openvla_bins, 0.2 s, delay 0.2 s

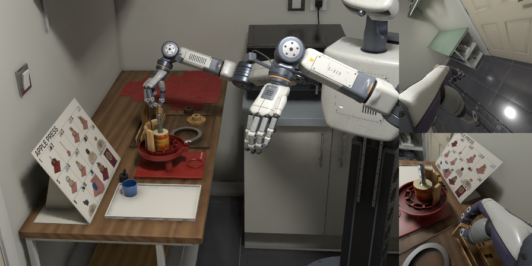R -166 -112 2164, 16 96 24, -85 26 -46, 6, tips 15 36 124, 24 57 125, 6 58 125, -10 43 56, -22 42 51. L 156 11 1364, 4 89 46, 59 -39 71, 96, tips 15 12 123, 21 -106 124, 4 -106 125, -13 -107 122, -28 -104 102. Base. Camera 1059, -4 -89 -46

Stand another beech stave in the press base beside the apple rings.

131 130 108 126 101 115 0 128 128 128 128 128 128 128 128 128 128 128 128 128 128 128 128 128 128 128 128 128 255 128 128 128 128 128 128 128 128 128 128 128 128 128 128 128 128 128 128
